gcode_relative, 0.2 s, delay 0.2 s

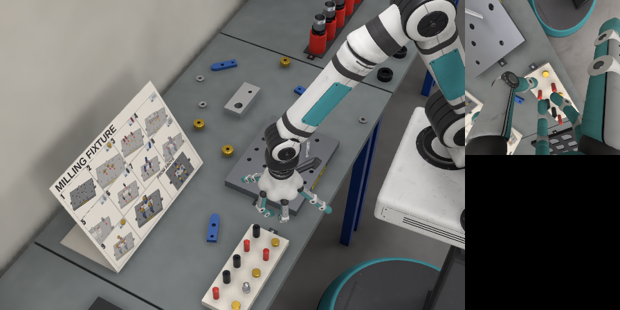R 387 240 156, 0 -1 -100, 1 100 -1, 32, tips 0 -27 145, 112 -37 130, 13 18 146, -13 18 146, -112 -37 130. Base. Camera 43 1153 1497, 30 -58 -76, -90 -43 -2

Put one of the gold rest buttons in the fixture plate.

G91 G1 X0.3 Y3.3 Z-32.0 A0.0 B0.0 C0.0 S29.2
M100 (thumb) 0.0 -6.4 4.6
M100 (index) 2.9 -1.0 -2.9
M100 (middle) 4.9 6.6 3.9
M100 (ring) -4.9 6.6 3.9
M100 (little) -2.9 -1.0 -3.0
